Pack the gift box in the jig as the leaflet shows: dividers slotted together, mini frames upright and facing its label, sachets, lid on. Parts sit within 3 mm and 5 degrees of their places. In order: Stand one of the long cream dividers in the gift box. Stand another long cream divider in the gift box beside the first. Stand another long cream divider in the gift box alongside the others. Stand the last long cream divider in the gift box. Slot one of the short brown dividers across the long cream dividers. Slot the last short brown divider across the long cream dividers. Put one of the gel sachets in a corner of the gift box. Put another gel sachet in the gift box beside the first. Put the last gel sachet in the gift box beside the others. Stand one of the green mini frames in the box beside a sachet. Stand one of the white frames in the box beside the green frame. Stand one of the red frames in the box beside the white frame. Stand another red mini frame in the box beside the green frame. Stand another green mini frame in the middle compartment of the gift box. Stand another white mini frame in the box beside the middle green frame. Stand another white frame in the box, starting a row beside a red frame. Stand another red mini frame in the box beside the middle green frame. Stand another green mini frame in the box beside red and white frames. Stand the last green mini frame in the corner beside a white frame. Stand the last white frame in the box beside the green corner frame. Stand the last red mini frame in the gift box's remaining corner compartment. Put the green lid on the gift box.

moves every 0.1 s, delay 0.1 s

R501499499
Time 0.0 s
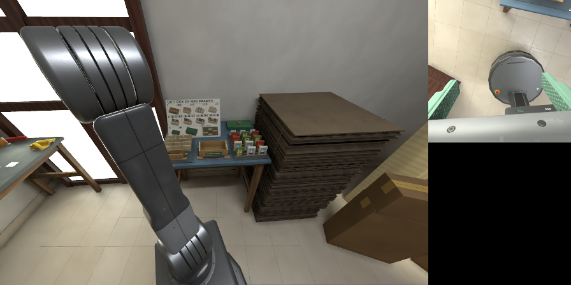C540 R416599372500600500594500533110e465512298

B503498500
B510493500
R501500501 B520486500
B530479500
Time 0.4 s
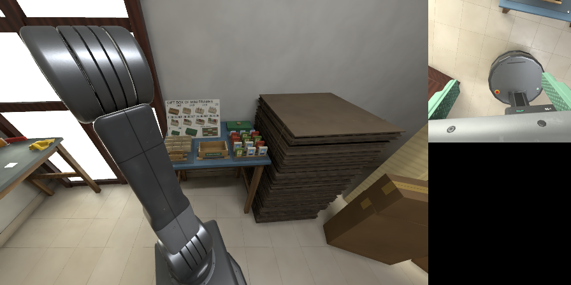C540 R416598372500600500594500533110e465512299

B539474501
B546470501
B550466501
B553464500
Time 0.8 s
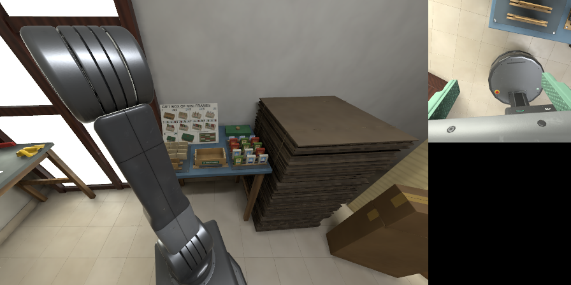C540 R416599372500600500594500533110e465512298

B553464500
B552465501
B548467501
B543470500
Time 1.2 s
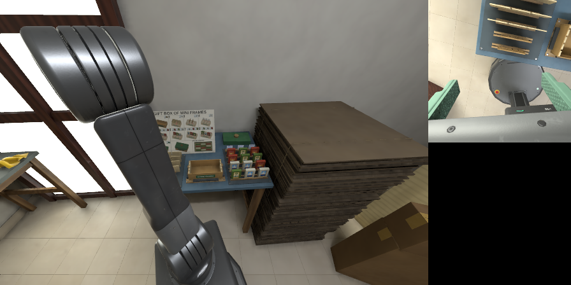C540 R416599371500600500594500533110e464512297

B536475500
B528482501
B518488500
B508495500
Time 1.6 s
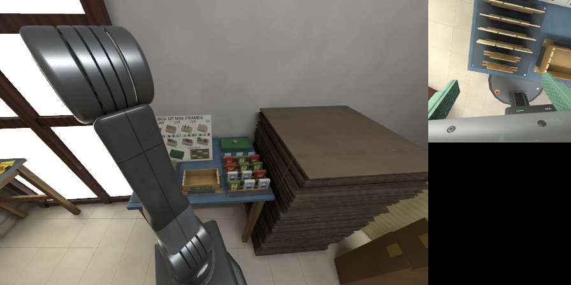C540 R416599371500600500594500533110e465512296

hold
hold
hold
hold
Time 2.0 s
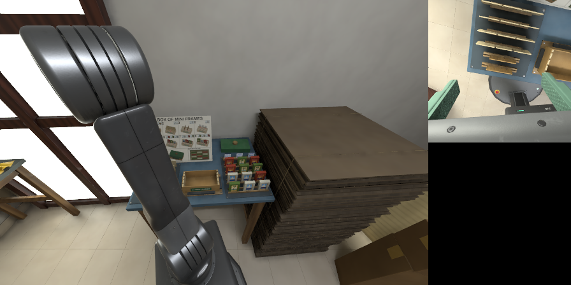C540 R416599372500600500594500533110e465512298

hold
hold
R502510496500491500460
R504521493500481500460
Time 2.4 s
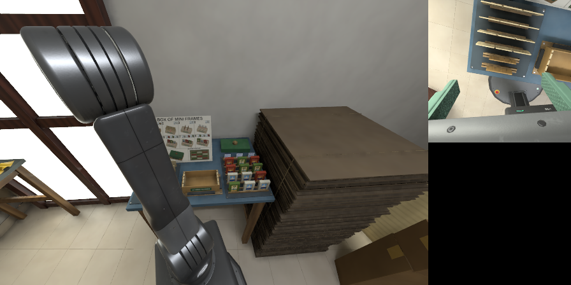C540 R416600371500600500593500538110e464512298

R505532491500472500460
R505539490500465500500
R505542489500463500460
R504543490500462501460
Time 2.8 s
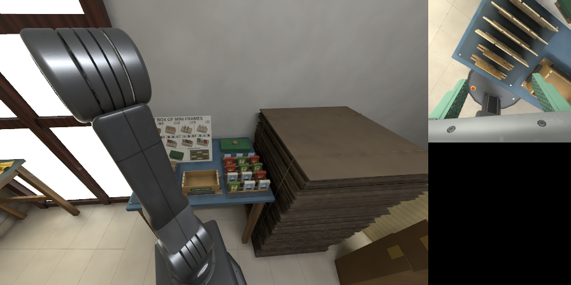C540 R418616367501600500564500577070e462513299

R504543491500462501460
R505543491500463500462
R505543491501463500500
R504542492501466501500
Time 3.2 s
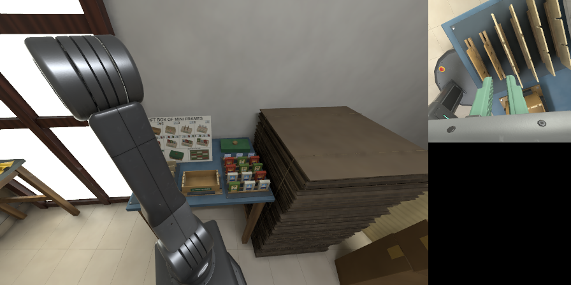C540 R420636363500600500513500599018e456515305

R503539493500479500500
R503534494500493500500
R502524495
R502514497
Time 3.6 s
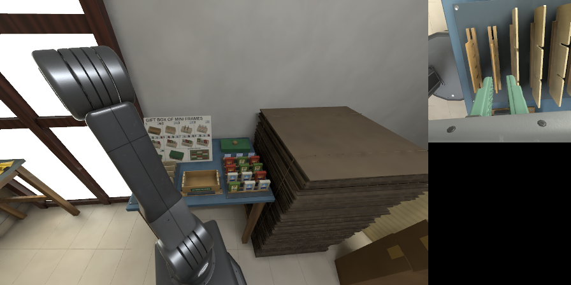C540 R421651361500600500494500600018e449519311

R501506499
R502502499
hold
hold
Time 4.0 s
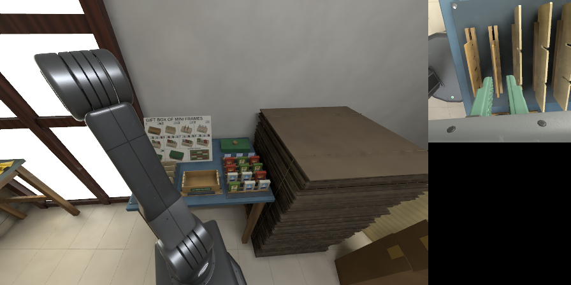C540 R421652360500600500494500600018e448520312

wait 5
R500503505
R500508512
R500514518
R500518520
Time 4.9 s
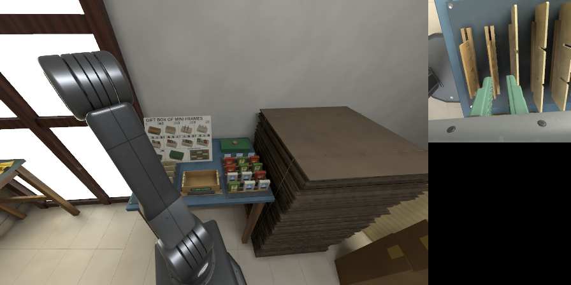C540 R421655364500600500494500600018e446522317

R500520514
R500519507
R501514501
R501508499
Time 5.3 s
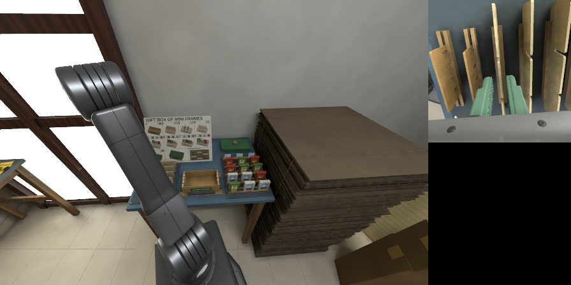C540 R421663369500600500494500600018e441527324

R501503499
hold
hold
hold
R501499499500500500482
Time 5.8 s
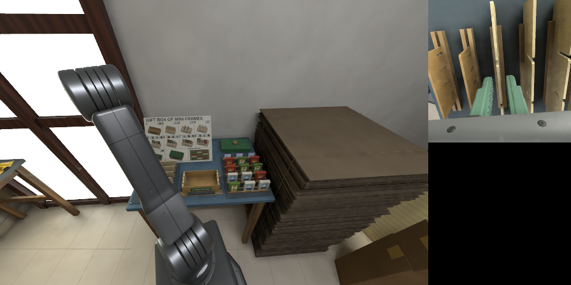C540 R421665369500600500494500600018e441528324

hold
hold
hold
hold
hold
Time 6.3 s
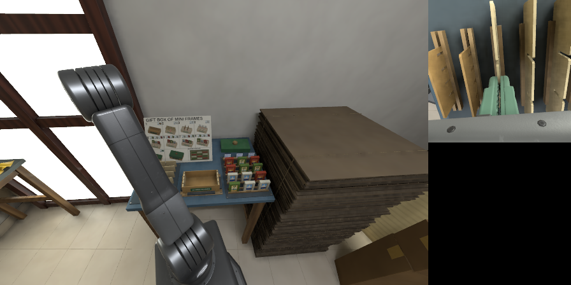C540 R421665369500600500494500600002e441528324

R501493499
R501483499
R503469499
R507456499
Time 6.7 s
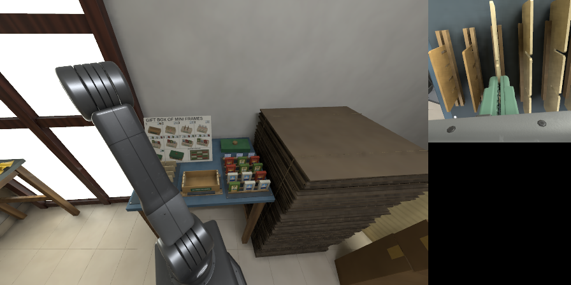C540 R421658369500600500494500600002e445524320

R520455497
R536467495
R549483494
R554494494
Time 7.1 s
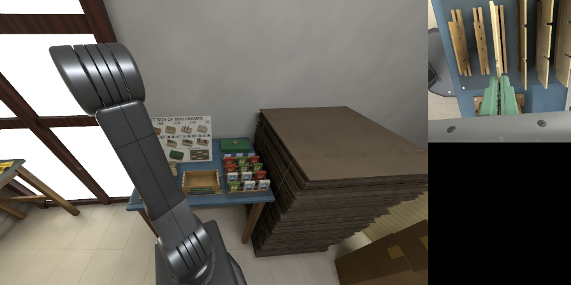C540 R435644367499600500494500600002e459516310

R556500494
R556502493
R556503493
R555502493
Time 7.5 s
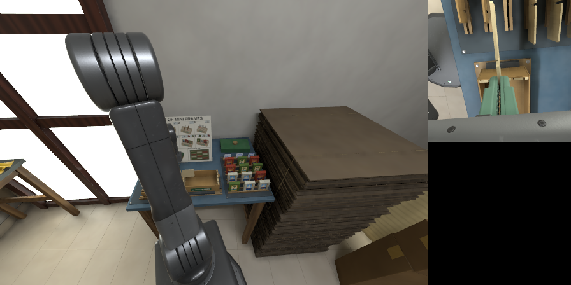C540 R459644364499600500494500600002e469514306

R551502494
R546502495
R538504496
R530505497
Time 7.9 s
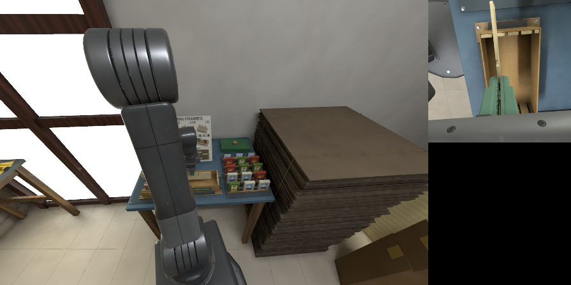C540 R478645362499600500494500600002e475513306

R520507497
R511507498
R504506499
hold
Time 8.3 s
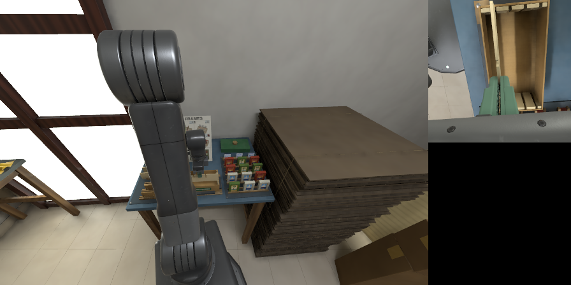C540 R484648361500600500494500600002e476513308

R500500500
hold
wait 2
R500504500
R500509500
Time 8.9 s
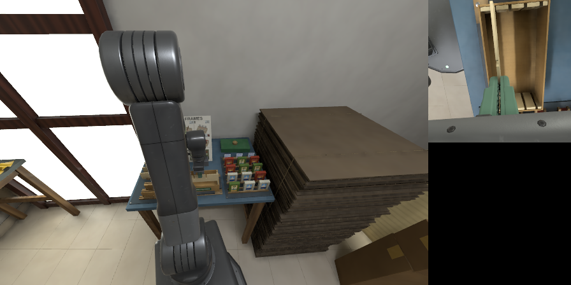C540 R484648361500600500494500600002e476514309

R500515499
R500519499
R500523499
R500524500
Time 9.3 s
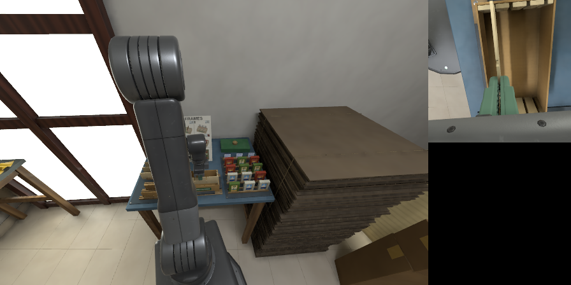C540 R484655361500600500494500600002e475517318

R500520500
R500514499
R500507499
hold
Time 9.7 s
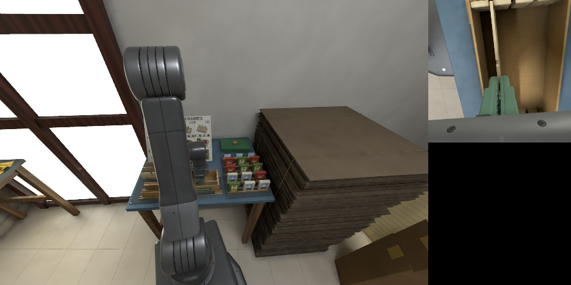C540 R484663361500600500494500600002e474520326

hold
R500499499500500500515
hold
hold
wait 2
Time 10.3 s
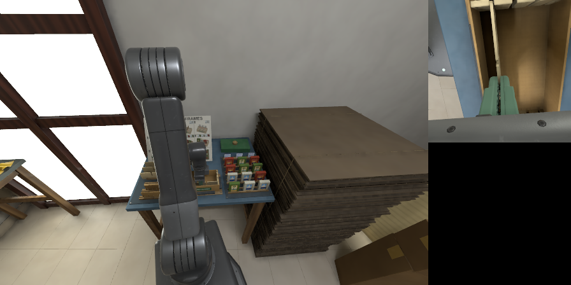C540 R484663361500600500494500600008e474520326

hold
R499498500
R499490500
R495482500
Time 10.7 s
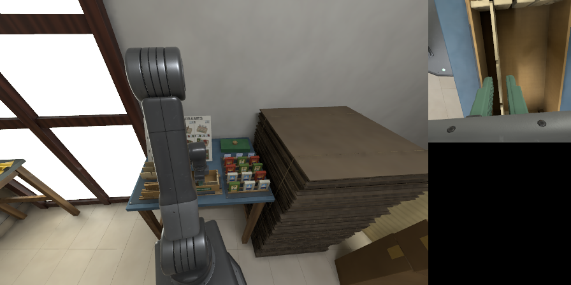C540 R484663361500600500494500600017e474519324

R481478504
R466478509
R456486512
R452494513
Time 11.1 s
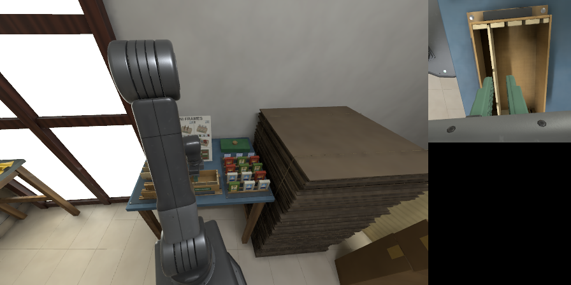C540 R474654364500600500494500600017e470516316

R451498513
R451499513
R450500513
R450500513
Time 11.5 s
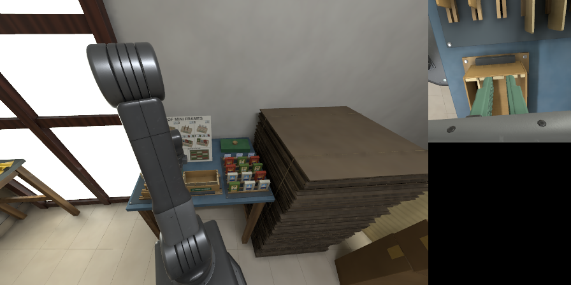C540 R453653370501600500494500600017e460519318

R451500513
R452501513
R453506513
R457512511
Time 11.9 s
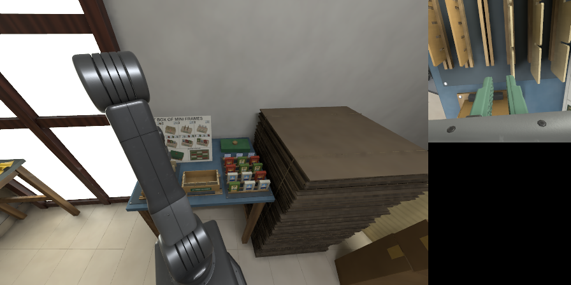C540 R431653376501600500494500600017e449524323

R471520507
R485525504
R495521502
R500513500
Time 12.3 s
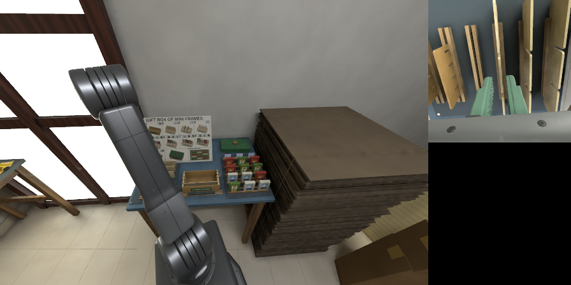C540 R420663380501600499494501600017e441530329

R502506499
R501501499
hold
hold
hold
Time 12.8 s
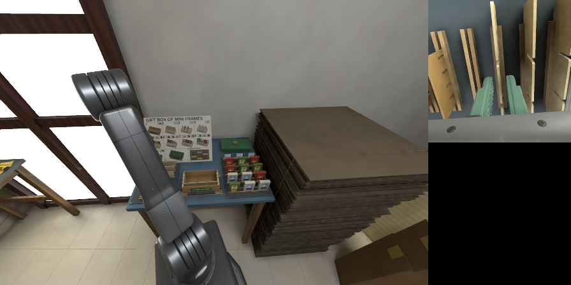C540 R420665380500600500494500600017e440531330

R501499499501500500483
hold
R501499499500500500500
hold
hold
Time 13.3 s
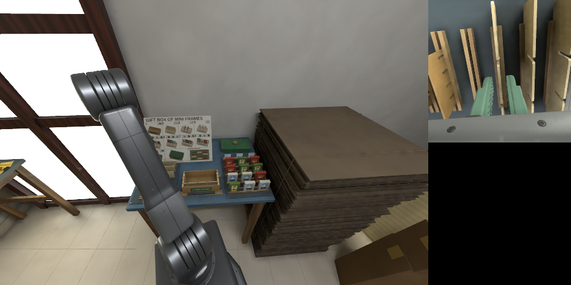C540 R420665380500600500494500600011e440531330

hold
R501493499
R501482499
R503468499
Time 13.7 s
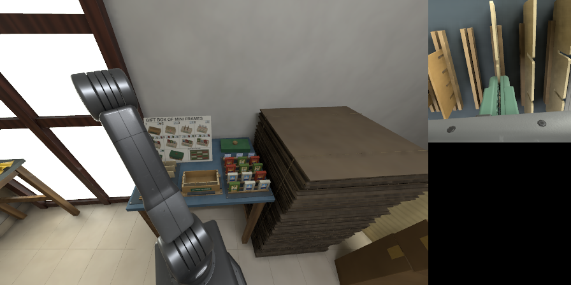C540 R420663379500600500494500600002e442529328

R507456498
R520456496
R537468492
R549483490
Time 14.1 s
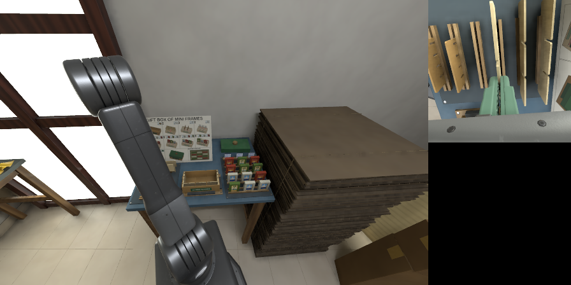C540 R426646378500600500494500600002e454520318

R554495489
R556501489
R556502489
R556502489
